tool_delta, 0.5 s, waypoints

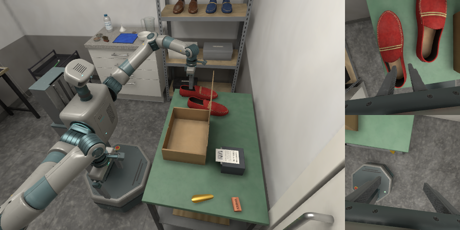R -309 775 377, 0 100 0, -19 0 -98, 128. L 80 818 1088, 0 100 0, -22 0 -98, 34. Base. Camera 929, -5 71 70, 100 7 0

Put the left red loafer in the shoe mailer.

R500500500 L499500567 B500500500
